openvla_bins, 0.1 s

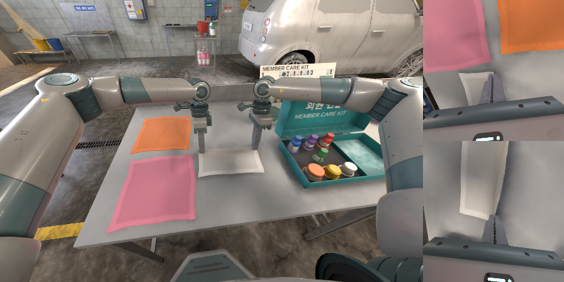R 197 25 645, 2 84 54, -8 -53 84, 3. L -42 39 632, 2 84 54, -7 -53 84, 3. Base. Head -7 45. Camera 1351, 0 -71 -71

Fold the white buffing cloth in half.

128 128 128 128 128 128 80 128 128 128 128 128 128 80 128 128 128 128 128
